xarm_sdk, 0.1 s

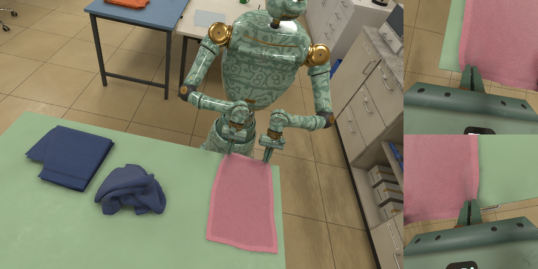R 473 -76 838, 46 -1 -89, 1 -100 2, 5. L 472 110 836, 46 0 -89, -1 -100 -1, 4. Base. Camera 1242 -218 1756, -68 0 -74, -16 98 14
right.set_servo_cartesian([473.2, -75.6, 837.8, 178.8, -27.6, 1.0])
right.set_gripper_position(36)
left.set_servo_cartesian([471.5, 109.5, 835.8, -179.2, -27.6, -1.2])
left.set_gripper_position(30)
base.move(0.0, 0.0, 0.0)

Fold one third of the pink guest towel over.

right.set_servo_cartesian([447.4, -75.4, 839.5, 178.7, -24.8, 1.0])
right.set_gripper_position(46)
left.set_servo_cartesian([446.0, 110.1, 837.7, -179.2, -25.1, -1.1])
left.set_gripper_position(0)
base.move(0.0, 0.1, 0.0)
